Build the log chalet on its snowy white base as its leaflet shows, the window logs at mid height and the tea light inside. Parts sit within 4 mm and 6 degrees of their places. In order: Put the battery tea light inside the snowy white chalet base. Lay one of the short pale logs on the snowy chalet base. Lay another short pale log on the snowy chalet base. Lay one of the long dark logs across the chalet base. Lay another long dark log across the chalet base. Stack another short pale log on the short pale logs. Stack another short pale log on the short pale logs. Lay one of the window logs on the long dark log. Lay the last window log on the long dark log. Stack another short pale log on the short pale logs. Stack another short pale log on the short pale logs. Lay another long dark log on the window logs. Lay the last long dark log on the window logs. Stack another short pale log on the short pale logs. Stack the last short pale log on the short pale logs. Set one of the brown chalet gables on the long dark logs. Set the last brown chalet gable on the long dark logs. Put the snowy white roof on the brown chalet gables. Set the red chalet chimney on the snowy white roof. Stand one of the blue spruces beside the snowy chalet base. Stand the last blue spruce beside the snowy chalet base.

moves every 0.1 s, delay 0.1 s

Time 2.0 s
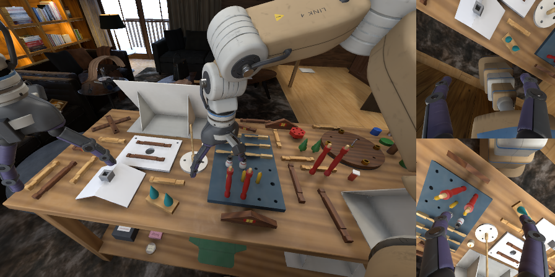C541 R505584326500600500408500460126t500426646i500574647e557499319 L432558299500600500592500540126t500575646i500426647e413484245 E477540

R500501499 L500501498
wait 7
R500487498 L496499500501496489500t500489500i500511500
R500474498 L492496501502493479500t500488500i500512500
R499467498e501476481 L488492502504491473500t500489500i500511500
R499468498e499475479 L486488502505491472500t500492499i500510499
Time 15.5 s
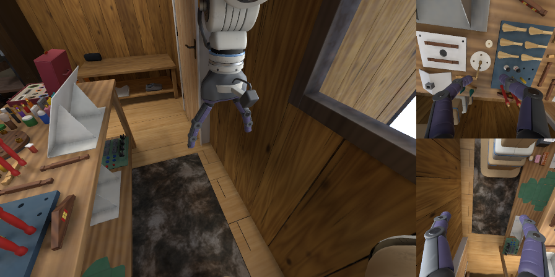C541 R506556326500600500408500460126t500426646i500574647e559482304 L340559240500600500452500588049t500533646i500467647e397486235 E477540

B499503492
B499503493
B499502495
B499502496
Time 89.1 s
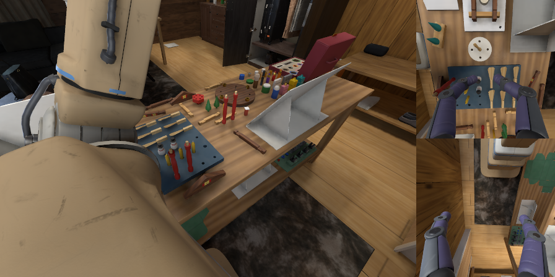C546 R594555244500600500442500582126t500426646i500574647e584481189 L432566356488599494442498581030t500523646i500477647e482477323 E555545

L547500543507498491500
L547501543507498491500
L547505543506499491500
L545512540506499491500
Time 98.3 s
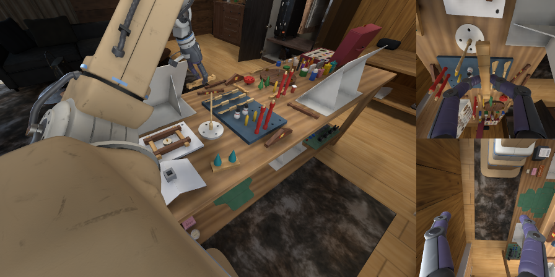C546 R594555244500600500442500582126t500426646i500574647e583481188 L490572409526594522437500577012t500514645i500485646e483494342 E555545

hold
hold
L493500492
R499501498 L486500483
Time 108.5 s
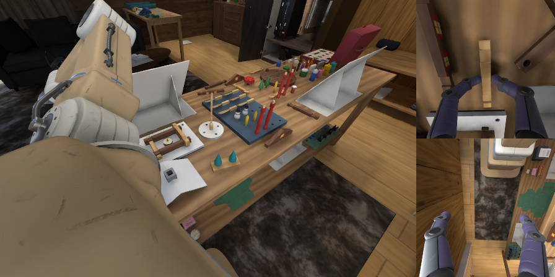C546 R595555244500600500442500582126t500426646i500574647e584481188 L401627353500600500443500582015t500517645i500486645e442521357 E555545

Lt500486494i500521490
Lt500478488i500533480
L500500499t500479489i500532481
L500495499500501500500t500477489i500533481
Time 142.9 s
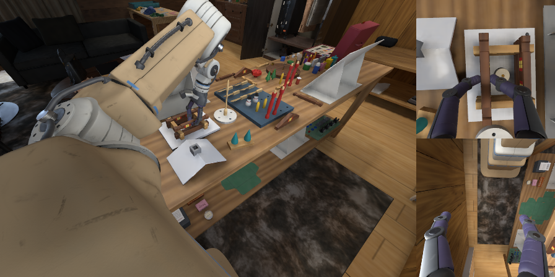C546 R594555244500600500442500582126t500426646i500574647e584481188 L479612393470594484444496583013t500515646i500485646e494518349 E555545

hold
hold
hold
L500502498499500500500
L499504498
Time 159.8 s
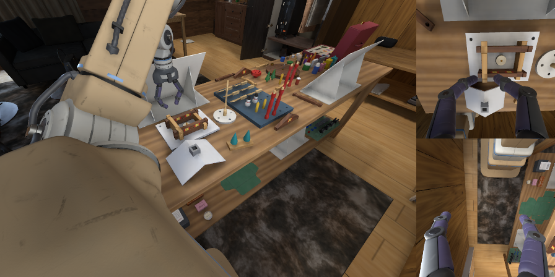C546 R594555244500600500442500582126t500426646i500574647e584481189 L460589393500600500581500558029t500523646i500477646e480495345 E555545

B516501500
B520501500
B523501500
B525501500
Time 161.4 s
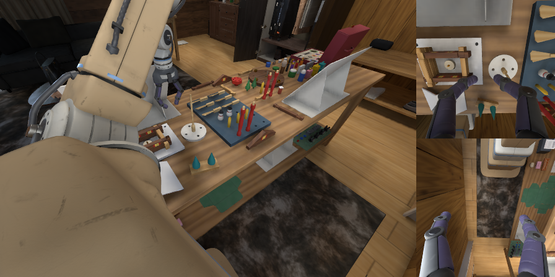C546 R594555244500600500442500582126t500426646i500574647e584481188 L460589393500600500581500558029t500523646i500477646e479495344 E555545

B551503500
B551503500
B551503500
B552503500
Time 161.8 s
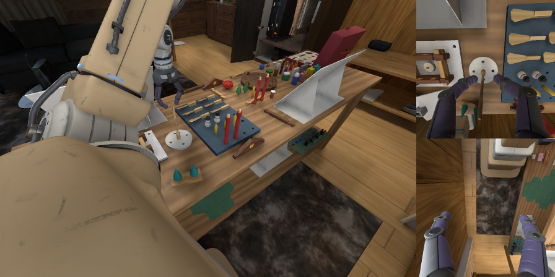C546 R594555244500600500442500582126t500426646i500574647e584481188 L460589393500600500581500558029t500523646i500477646e479495344 E555545

B552503500
B554503500
B553503500
B552503500
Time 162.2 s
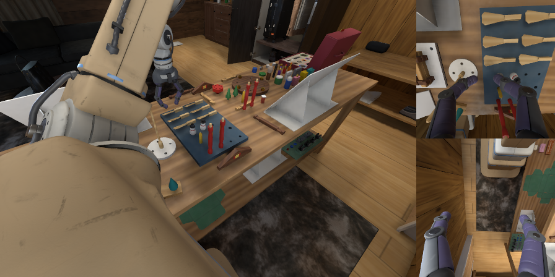C546 R594555244500600500442500582126t500426646i500574647e584481188 L460589393500600500581500558029t500523646i500477646e479495344 E555545

B553503500
B551503499
B552503499
B550503500
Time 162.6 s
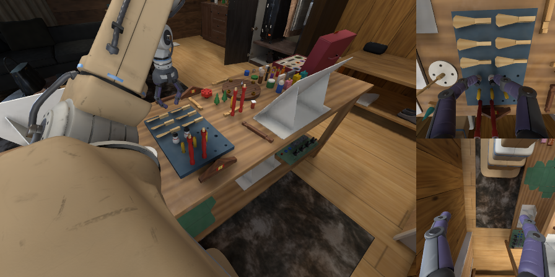C546 R594555244500600500442500582126t500426646i500574647e584481188 L460589393500600500581500558029t500523646i500477646e479495344 E555545

B550503500
B550502500
B548502500
B546503500
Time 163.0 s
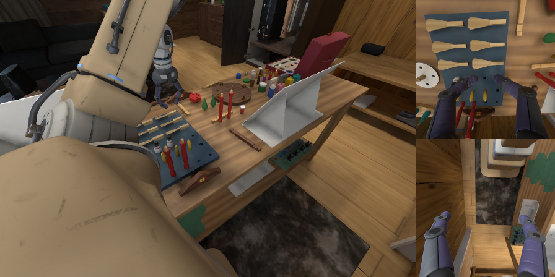C546 R594555244500600500442500582126t500426646i500574647e584481188 L460589393500600500581500558029t500523646i500477646e479495344 E555545

B546503500
B543503500
B542502500
B540502500
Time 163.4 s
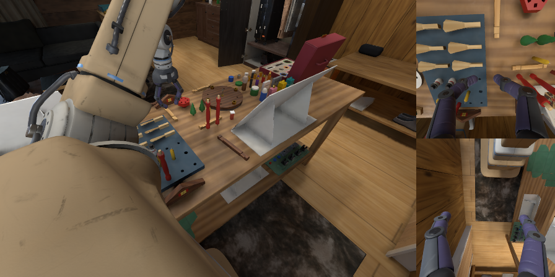C546 R594555244500600500442500582126t500426646i500574647e583481188 L460589393500600500581500558029t500523646i500477646e479495344 E555545

B537502500
B536502500
B533502500
B531502500
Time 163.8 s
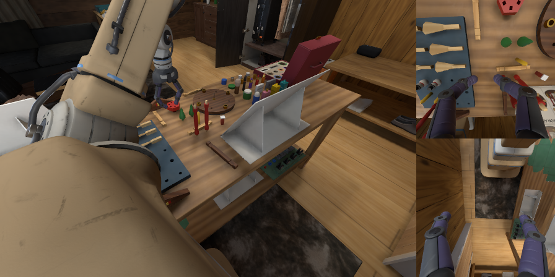C546 R594555244500600500442500582126t500426646i500574647e584481188 L460589393500600500581500558029t500523646i500477646e479495344 E555545

B528502500
B525501500
B523501500
B521501500
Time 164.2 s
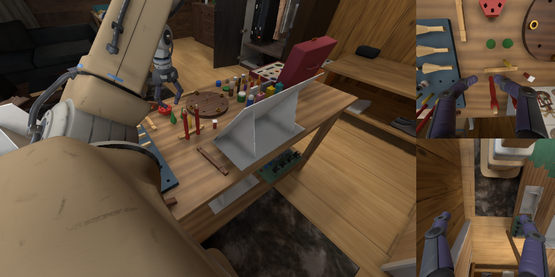C546 R594555244500600500442500582126t500426646i500574647e583481188 L460589393500600500581500558029t500523646i500477646e479495344 E555545

B517501500
B514501500
B512501500
B509501500
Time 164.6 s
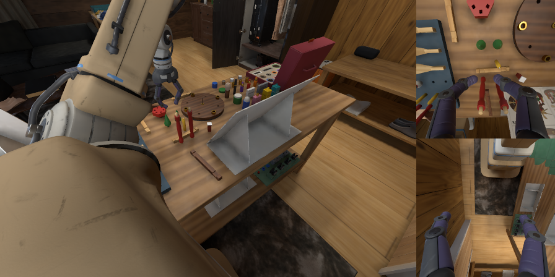C546 R594555244500600500442500582126t500426646i500574647e584481188 L460589393500600500581500558029t500523646i500477646e479495344 E555545

B507500500
hold
hold
hold
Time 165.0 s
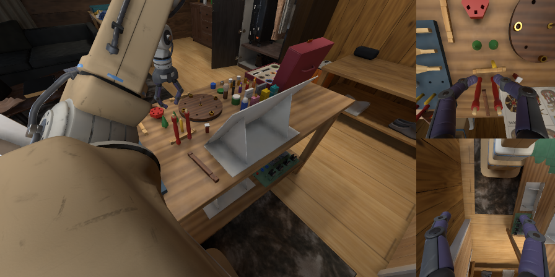C546 R594555244500600500442500582126t500426646i500574647e583481188 L460589393500600500581500558029t500523646i500477646e479495344 E555545

hold
hold
L499500499
L491500501
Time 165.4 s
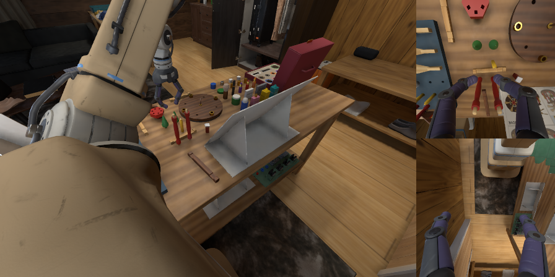C546 R594555244500600500442500582126t500426646i500574647e584481188 L460589393500600500581500558029t500523646i500477646e479495344 E555545

L479500503
L463501507
L451503511
L444511513
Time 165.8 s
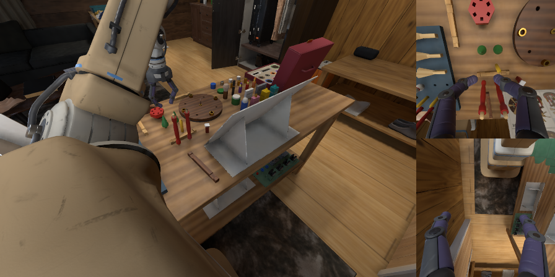C546 R594555244500600500442500582126t500426646i500574647e584481188 L452589395500600500581500558029t500523646i500477646e474496347 E555545

L446521513
L452534512
L456544510
L462547508
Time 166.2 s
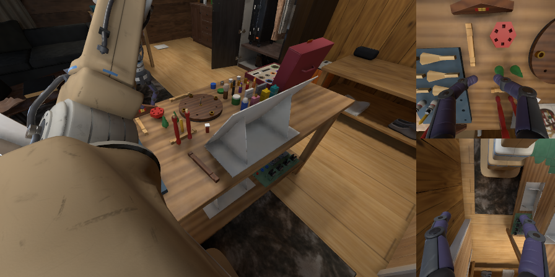C546 R594555244500600500442500582126t500426646i500574647e584481188 L433595400500600499581500558029t500523646i500477646e457505354 E555545

L469543506
L478532504
L488519502
L495509501
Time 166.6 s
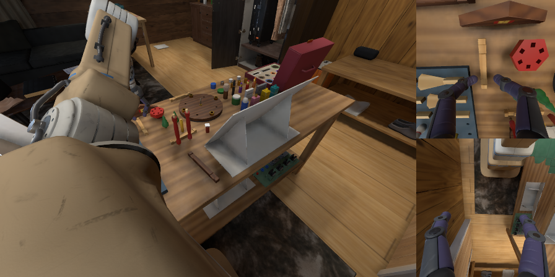C546 R595555244500600500442500582126t500426646i500574647e584481188 L418614403500600499581501558029t500523646i500477646e444520357 E555545

hold
hold
hold
hold
L500506498
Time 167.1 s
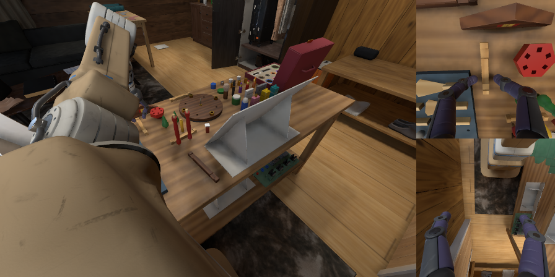C546 R595555244500600500442500582126t500426646i500574647e584481188 L416616404500600500581500558029t500523646i500477646e443522358 E555545

L500513497
L500520497
L499523497501501500500
L499519498
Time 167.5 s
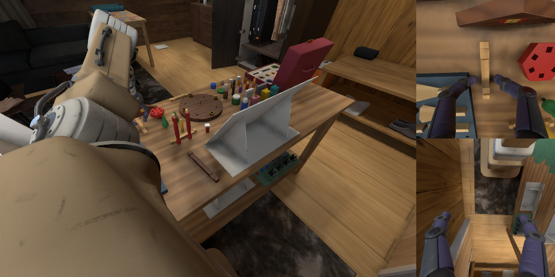C546 R595555244500600500442500582126t500426646i500574647e584481188 L416622403500600500581500558029t500523646i500477646e442525358 E555545

L500513499
hold
hold
Li500499501
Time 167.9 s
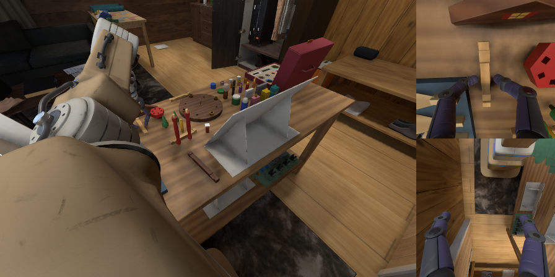C546 R595555244500600500442500582126t500426646i500574647e584481188 L416626403500600500582500557028t500523646i500479646e442529359 E555545

hold
Lt500495500i500504501
Lt500491500
Lt500496500i500505500
Lt500496500i500506499
hold
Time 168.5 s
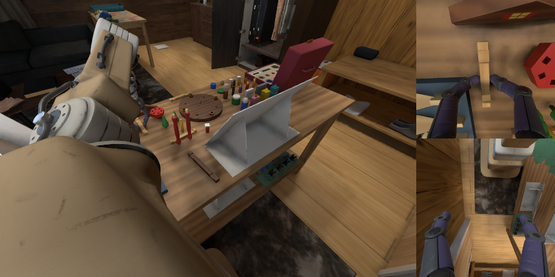C546 R595555244500600500442500582126t500426646i500574647e584481188 L416626403500600500582500557018t500517646i500482647e442529359 E555545

L500500498t500489496i500516494
Lt500481491i500527486
Lt500480490i500529485
Lt500481491i500527486
L500495499t500482492i500526487
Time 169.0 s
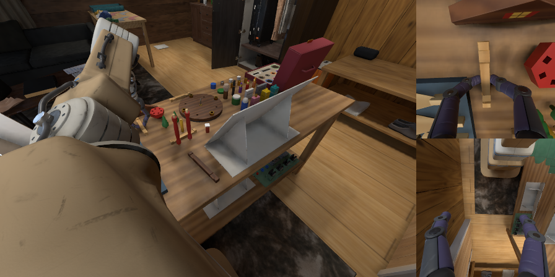C546 R595555244500600500442500582126t500426646i500574647e584481188 L416626403500600500582500557012t500514645i500486646e442529359 E555545

L500489497t500483492
L500476491
L500465483
L500454475t500483493i500525488e517457492
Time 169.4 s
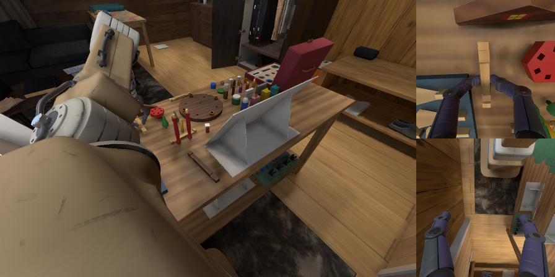C546 R595555244500600500442500582126t500426646i500574647e584481188 L416621402500600501582500557012t500514645i500486646e444525358 E555545

L500449468e519454488
L500447463e520454484
L500446461e520458482
L500447462498501499500t500484493i500524489
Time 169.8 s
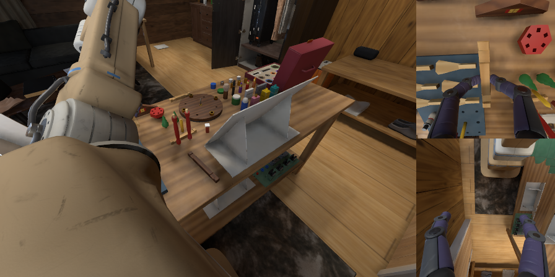C546 R595555244500600500442500582126t500426646i500574647e584481188 L416601390500600502582499557012t500514645i500486646e453507354 E555545

L499448463i500523489
L499448462t500485493
L500448462i500522490
L500449463
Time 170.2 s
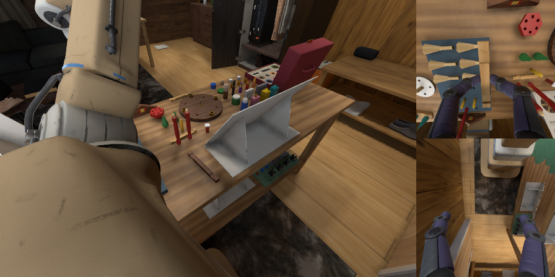C546 R594555244500600500442500582126t500426646i500574647e584481188 L416579376500600501582499557012t500514645i500486646e460492346 E555545

L500453466
L500465474
L500478482
L499490490
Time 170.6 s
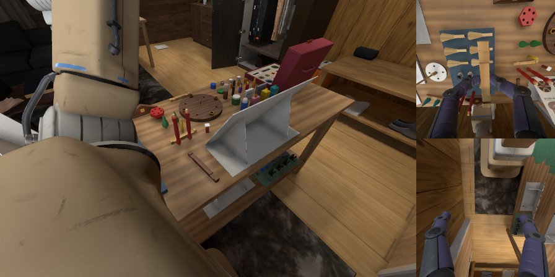C546 R594555244500600500442500582126t500426646i500574647e584481189 L416560363500600501582499557012t500514645i500485646e465482336 E555545

hold
hold
hold
B498500500
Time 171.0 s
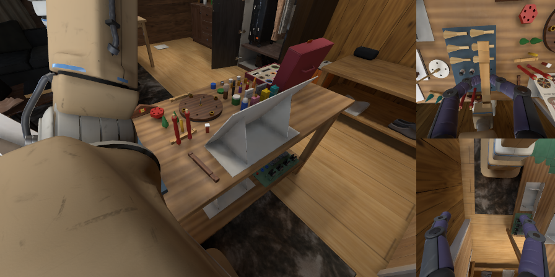C546 R594555244500600500442500582126t500426646i500574647e584481189 L416558361500600500582500557012t500514645i500485646e465481334 E555545

B491500500
B482500500
B471500500
B462500500
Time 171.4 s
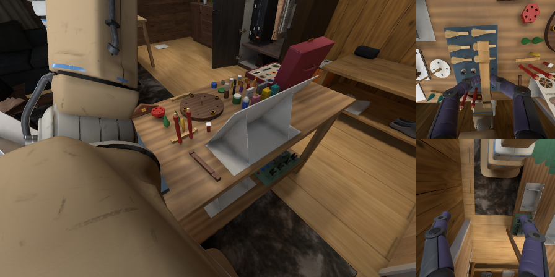C546 R594555244500600500442500582126t500426646i500574647e583481187 L415557361500600500582500557012t500514645i500485646e463481334 E555545

B452500500
B445501500
B437501500
B434500500
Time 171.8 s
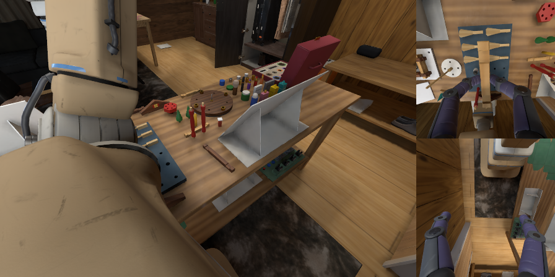C546 R594555244500600500442500582126t500426646i500574647e583481188 L415557361500600500582500557012t500514645i500485646e463481334 E555545

B429500500
B429500500
B428501500
B428501500
